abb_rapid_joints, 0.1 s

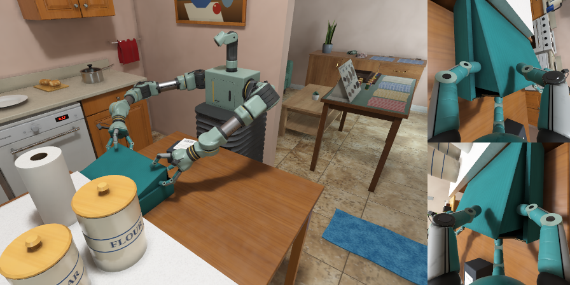R joints 82 40 -85 75 -81 39 -39, 714 -138 108, 54 66 -52, -33 -40 -85, 71, tips 0 -43 146, 39 22 147, -37 21 147. L joints 113 32 -143 82 -139 -16 78, 704 147 109, 58 -62 -52, 36 -38 85, 71, tips 0 43 146, 39 -21 147, -37 -22 147. Torso joints 254. Base. Camera 1183 840 710, -66 -56 -50, -64 77 -1
T_ROB_R: MoveAbsJ [82.3,40.0,-84.6,75.3,-81.2,39.0,-39.2], vmax, fine, tool0;
T_ROB_R: g_MoveTo 70.8;
T_ROB_R: Set_thumb [0.0,-43.1,146.5];
T_ROB_R: Set_index [38.7,21.6,146.7];
T_ROB_R: Set_middle [-37.1,21.2,146.6];
T_ROB_L: MoveAbsJ [112.5,32.1,-142.9,81.7,-139.0,-15.6,78.0], vmax, fine, tool0;
T_ROB_L: g_MoveTo 70.9;
T_ROB_L: Set_thumb [0.0,43.1,146.4];
T_ROB_L: Set_index [38.9,-21.4,146.6];
T_ROB_L: Set_middle [-36.9,-21.6,146.7];
Set_torso [254.4];
Set_base [0.0,0.0,0.0];

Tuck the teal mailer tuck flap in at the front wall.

T_ROB_R: MoveAbsJ [82.4,40.1,-84.7,75.2,-81.1,39.5,-39.7], vmax, fine, tool0;
T_ROB_R: g_MoveTo 66.6;
T_ROB_R: Set_thumb [0.0,-43.8,146.5];
T_ROB_R: Set_index [32.9,20.5,146.5];
T_ROB_R: Set_middle [-36.8,20.7,146.6];
T_ROB_L: MoveAbsJ [112.4,32.1,-142.7,81.6,-139.0,-15.4,77.8], vmax, fine, tool0;
T_ROB_L: g_MoveTo 56.0;
T_ROB_L: Set_thumb [0.0,43.0,146.3];
T_ROB_L: Set_index [32.5,-19.5,145.9];
T_ROB_L: Set_middle [-30.9,-22.4,146.3];
Set_base [0.1,0.0,0.0];
